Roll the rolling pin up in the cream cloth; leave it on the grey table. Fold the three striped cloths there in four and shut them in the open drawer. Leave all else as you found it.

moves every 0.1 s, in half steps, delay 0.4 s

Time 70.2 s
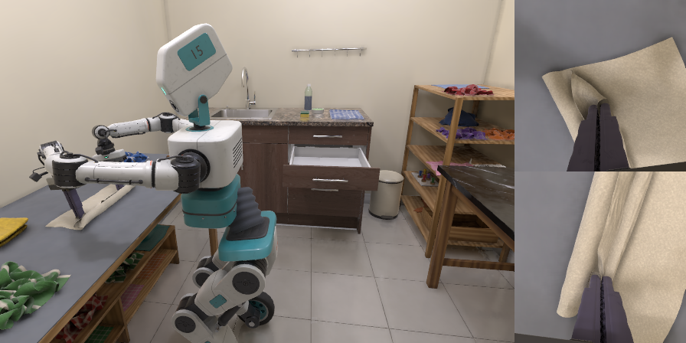C521 R339639573517598496402517499002e389572619 L329639507518598499407518533002e367572452

hold
hold
hold
R505506504502498497510 L499500494497502500510
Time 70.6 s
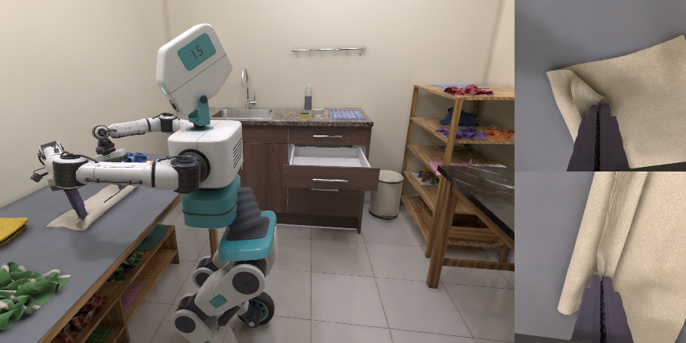C521 R342638573522597495402522499002e389573618 L332639507523597498408522532002e367572452

R500504503502498497508 L498498499497502500508
R499500502 L496498499
R496496502503498500514 L494496501498500499513
R493494499 L493494502
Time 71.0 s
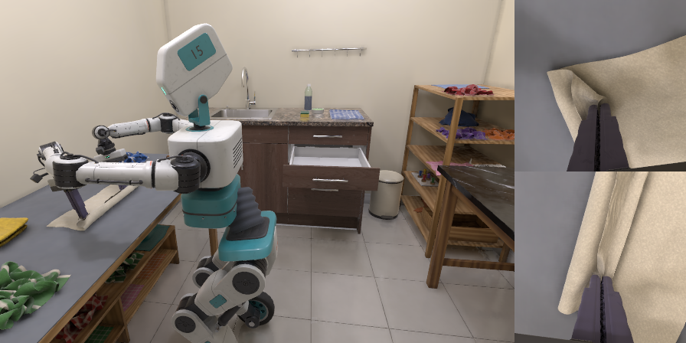C521 R342638573523597495403523499002e389573619 L333639507524597497408523532002e367573452

R492494501501500498511 L493496502500500500511
R493496502 L493496499
R493496502500500500508 L491496498500500500516
R495496503 L493494499
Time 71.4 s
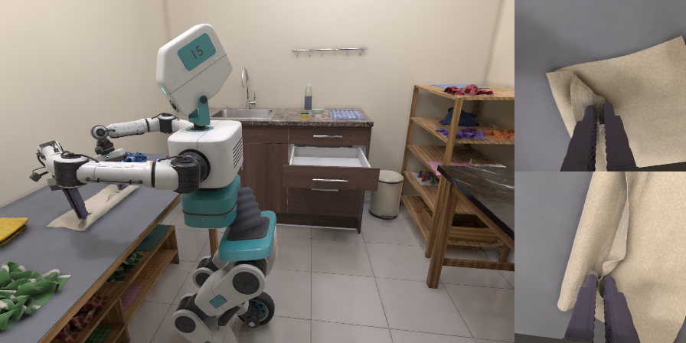C521 R342638573523597496403523498010e389573617 L332638507524597497408524532010e367572454

R496494502500500500504 L494494501499500502504
R497492500500500503500 L496490499e503488500
R497488500500500503503 L497486500500500503503e502486497
R499482502501500506500 L497482500501500506500e505482491
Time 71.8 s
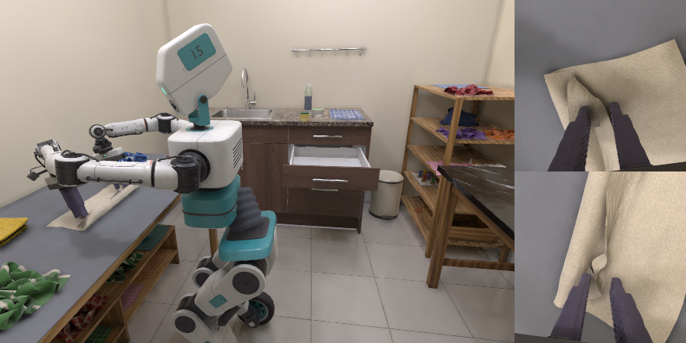C521 R340637573524597496403524498026e388572615 L330637507524597497408524532026e366572455

R499478502501500508503 L498478499502500507503e504484485
R499472502503500510500e512478514 L498472499503500510500
R497472500503500510503e510474510 L497472500503500510500
R497474500501500508500 L499472502501500508500
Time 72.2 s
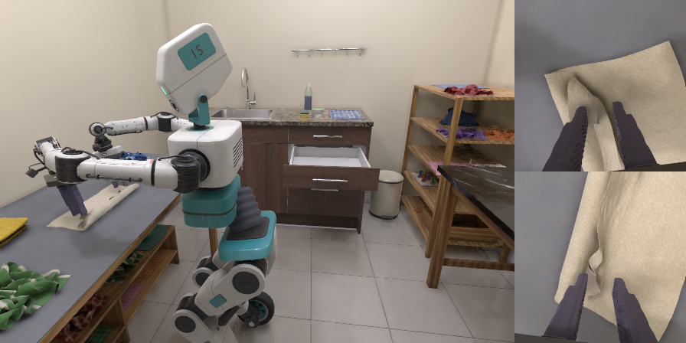C521 R339635574522597496403522498033e388571615 L329635507522597497408522532033e367570456

R499478502501500508500 L500476500501500508504
R500480500501500508500 L498480499501500508500
R500484500 L498484499501500506500
hold
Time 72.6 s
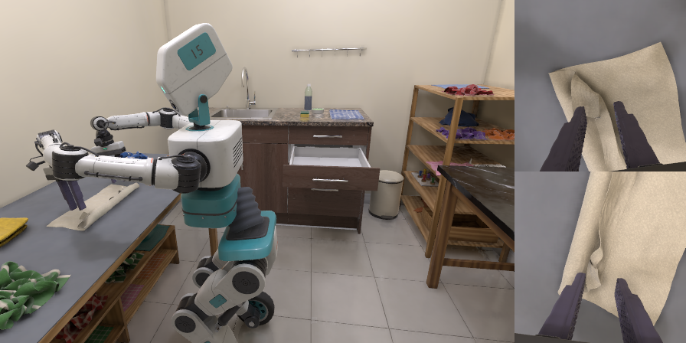C521 R339629574516599498401516498039e390567618 L329630507516599498407516533036e368566452

R498498499500500500500
L500500500
R500500500
R502502501500500500497 L502500501500500500497
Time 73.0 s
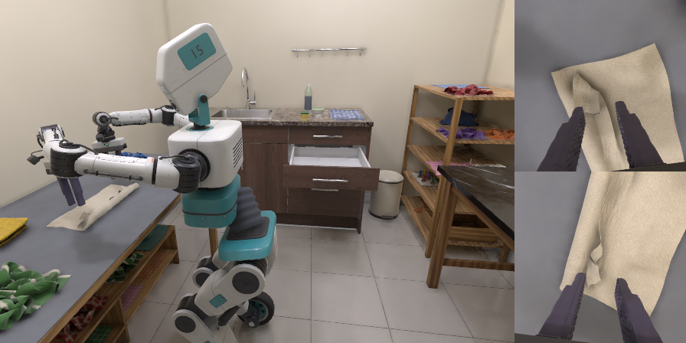C521 R339625574510599498401510498039e392564620 L328625507511599498406510533040e369563450

R507502498 L506502502
R511502493500504503493 L512502501500498503491
R515502491500506503500 L517502501500494503500
R519504492500506503487 L522502502500494503494
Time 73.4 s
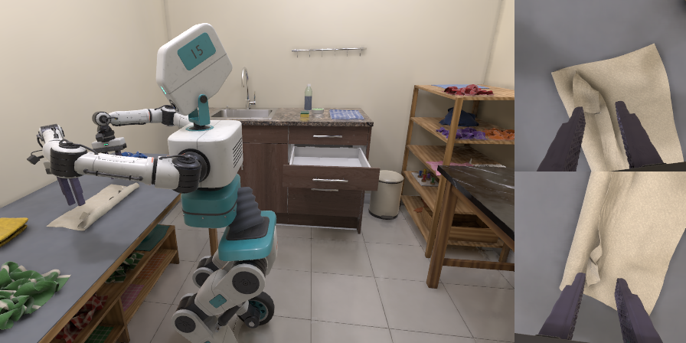C521 R339625574510599498401510498039e392564620 L328625507511599499406510533040e369563450

R522504492502506504500 L526504503499494504500
R524504489502506504493 L529506502501492506493
R526504487502508504500 L529506502502492504500
R526506487502508504493 L529506502500492503493
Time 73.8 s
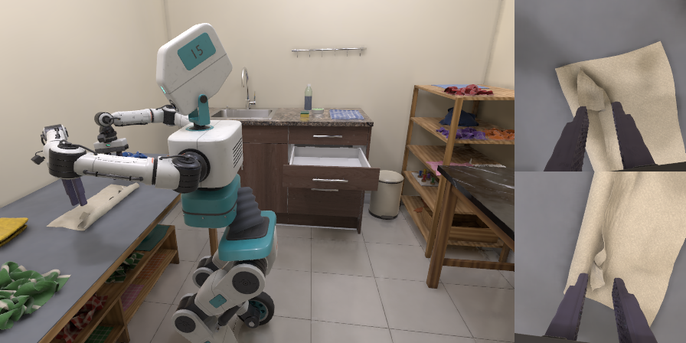C521 R342625573509600498400509501025e393564622 L331625507509600499405509530025e369563448

R526506487499508504500 L529506505499492504500
R524506489499508504497 L529506502499492504497
R523506490500508503500 L527506501500494503500
R524508489500506503494 L526506503503494502494
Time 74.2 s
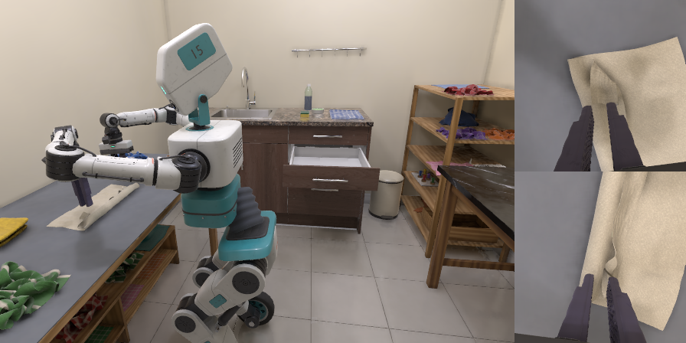C521 R347626570505600500400505507011e395564625 L337626508505600500403505525011e370563443

R520508491500506503500 L523508503500494503500
R515506494500504503500 L519508502500496503500
R509508495502502501500 L512508501
R507508495500502500500 L507508501500498500500
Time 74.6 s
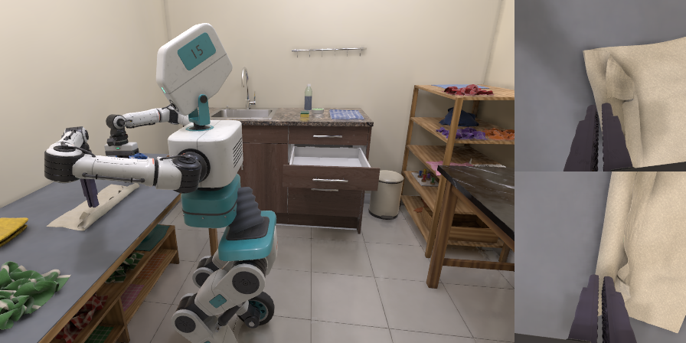C521 R352628568502600500401502513000e396563627 L344628508502600500402502520000e371563440

R504510498 L503510500e502494501
R502512501 L502512501e501498498
R500514500 L500512500
R500516500 L500514500
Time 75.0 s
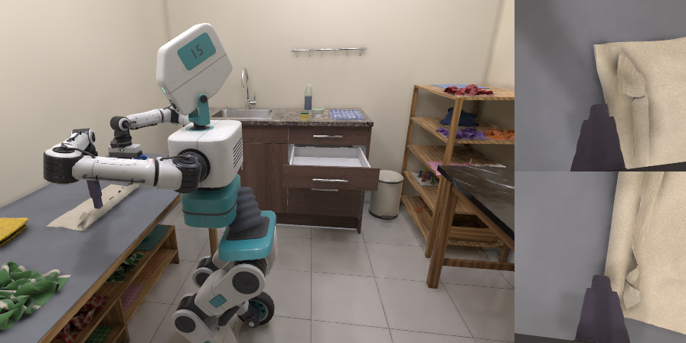C521 R355629566500600500401500515000e397563628 L347629509500600500401500517000e372563438

R500516500 L500516500
R500514500 L500516500
R500512500 L498512499
R500510500 L498508499
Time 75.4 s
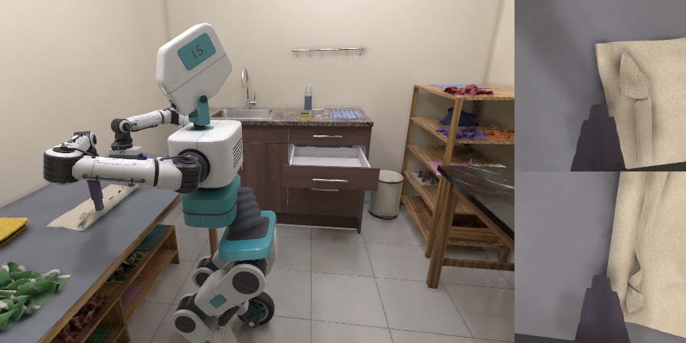C521 R356632566500600500401500516000e397565629 L347632509500600500401500516000e372563438

R497506500 L497506500
R494502501 L494502501
R492498501 L490498503
R489494501 L489494504
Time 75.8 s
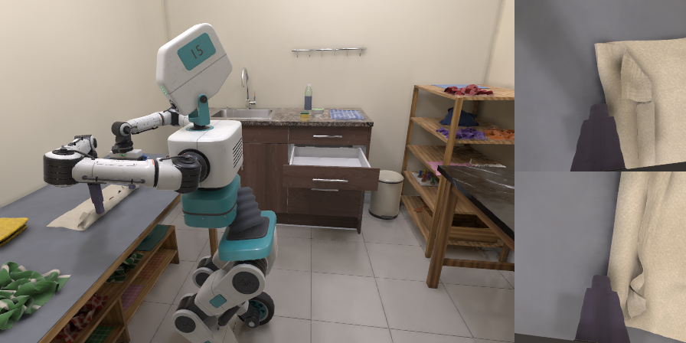C521 R356635566500600500401500516000e397566629 L347635509500600500401500516000e372564438

R486490502 L488492503
R486490502 L486492502
R486494502 L486492502
R488496503 L488494503
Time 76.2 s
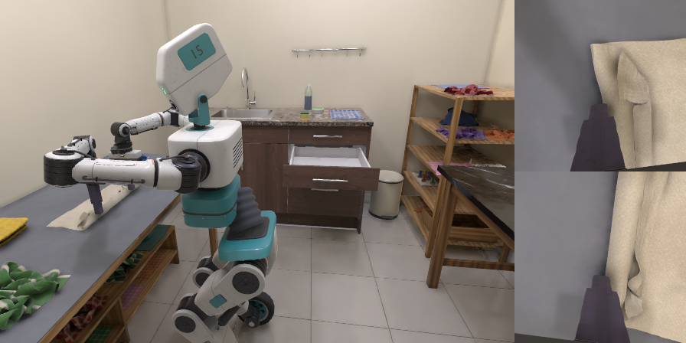C521 R354635566500600500401500516000e396567628 L346635509500600500401500516000e372565438

R488496503 L488496503
R486496502 L486496502
R486498502 L486498502
R486498502 L486498502
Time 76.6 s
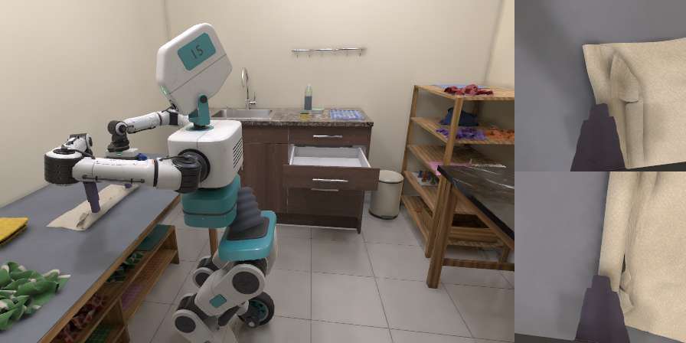C521 R351634567500600500401500516000e396566627 L343633510500600500401500516000e371565440

R485498503 L485500503
R485500503 L485500503
R485502503 L486500502
R488500503e498492493 L486500502
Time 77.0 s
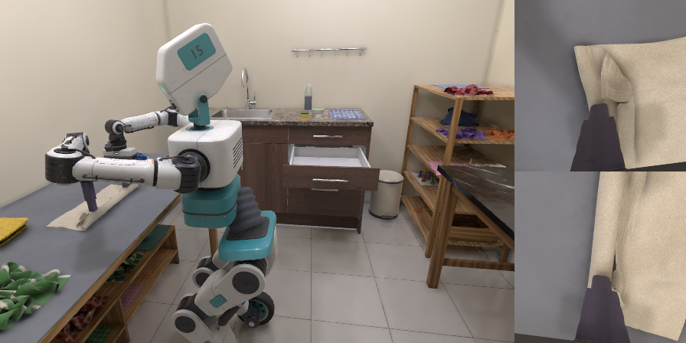C521 R348633567500600500401500516000e395566626 L340633510500600500401500516000e371565441

R492500501
hold
R500500500
hold
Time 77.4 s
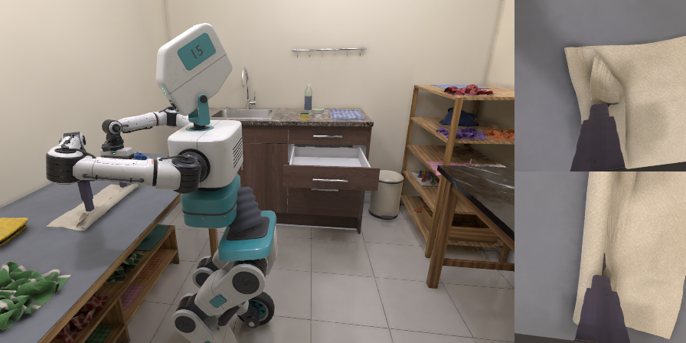C521 R345633568500600500401500516000e394566625 L337633511500600500401500516000e370565443

hold
R508500499 L507500498
R515500497 L515500497
R521498496 L522498497
R525498497 L524498496e507490485
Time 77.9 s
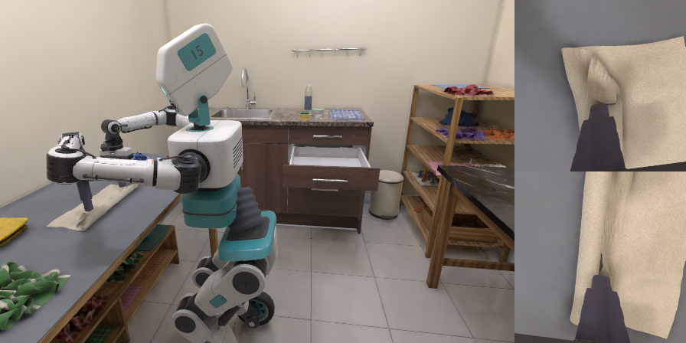C521 R344633568500600500401500516000e394565624 L336633511500600500401500516000e370565444

R525498497 L527498495
R525498497 L527498495
R522498495 L522498497
R517500495 L517500498
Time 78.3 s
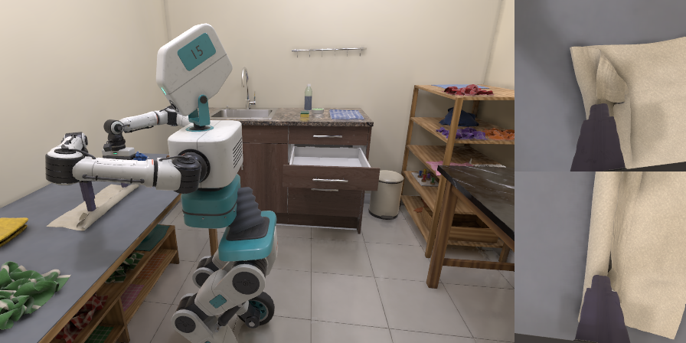C521 R348633567500600500401500516000e395565625 L340633510500600500401500516000e370565442

R511502499 L511504499
R507506501 L507508501
R506512499 L506512499
R504516498 L504514498
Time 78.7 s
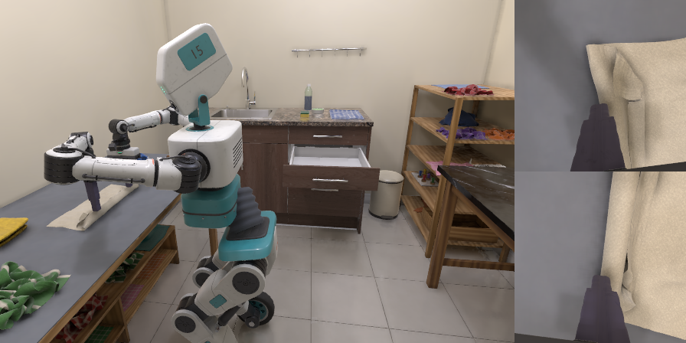C521 R353632566500600500401500516000e396565628 L345632509500600500401500516000e372563439

R503514500 L503512500
R502510501 L500510500
R496506502 L494506501
R489504501 L489504501
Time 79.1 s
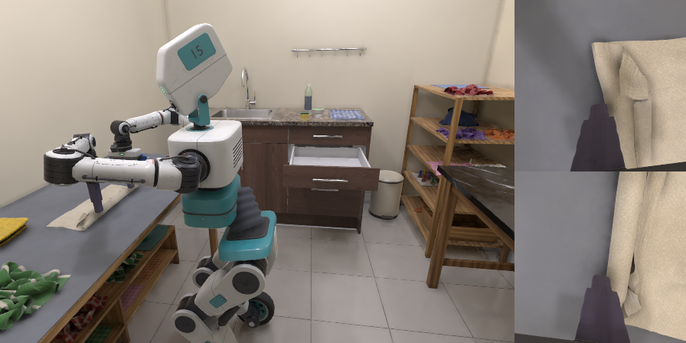C521 R355634566500600500401500516000e397565628 L346634509500600500401500516000e372564438

R487500500 L488500503
R489496501 L489496501
R489494501 L489494501
R489494501 L489494501
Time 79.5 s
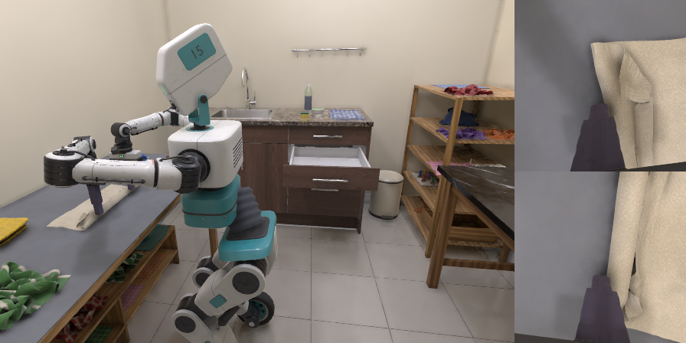C521 R354636566500600500401500516000e397566628 L346636509500600500401500516000e371565438

R488496503 L488496503
R488496503 L488496503
R489498501 L488496503
R489498501 L489498501
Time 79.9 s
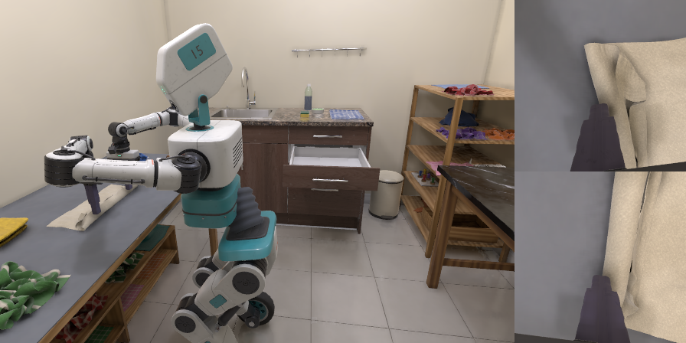C521 R351635567500600500401500516000e396566627 L343635509500600500401500516000e371565439

R488498503 L489500501
R486498502 L486500502
R486500502 L488498503
R488500503 L488500503
